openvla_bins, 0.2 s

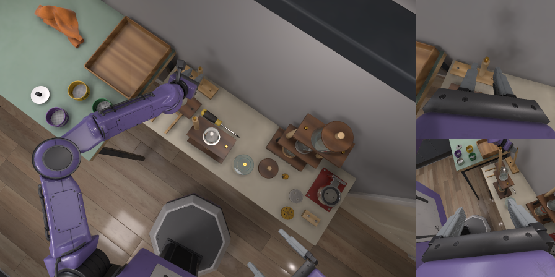R 143 264 548, -52 -43 74, 72 -68 12, 94. L -50 -239 884, 37 -56 74, 87 48 -7, 36. Base. Camera 1794, 0 -14 -99

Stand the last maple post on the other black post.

128 128 128 128 128 128 255 132 122 136 128 128 128 99 128 128 128
